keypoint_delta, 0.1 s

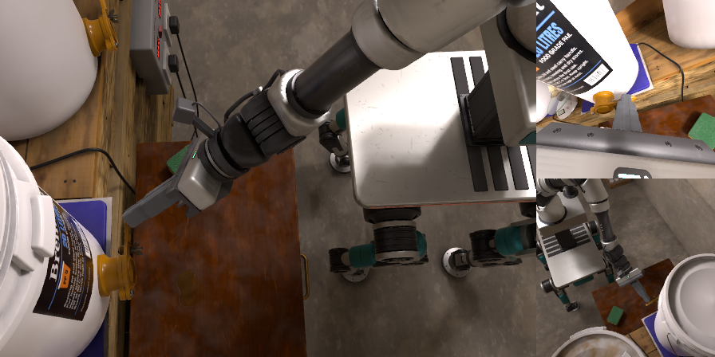R -197 745 199, -76 58 -29, 13 58 81, 0. Camera 1009, 0 95 33, 100 0 0

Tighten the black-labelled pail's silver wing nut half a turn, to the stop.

R525519489476457498473474528
